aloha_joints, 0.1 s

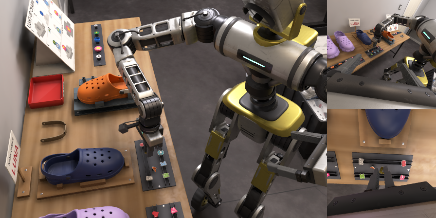R joints 72 48 -92 115 -111 83 89, 388 -181 877, 5 -4 -100, -35 -94 2, 15. L joints 16 57 18 119 -50 92 -38, 318 227 1164, 3 -90 -43, -100 -5 5, 110. Torso joints 446. Base. Camera 892 376 1830, -51 -49 -71, -68 73 -1
[0.278, 0.999, 0.316, 2.085, -0.880, 1.610, -0.660, 1.00, 1.255, 0.835, -1.597, 2.000, -1.939, 1.444, 1.555, 0.13, 0.446, 0.000, 0.000, 0.000]

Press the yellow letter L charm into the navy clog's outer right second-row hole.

[0.277, 0.998, 0.315, 2.084, -0.881, 1.611, -0.661, 1.00, 1.363, 0.788, -1.629, 1.929, -1.998, 1.516, 1.474, 0.11, 0.446, 0.000, 0.000, 0.000]
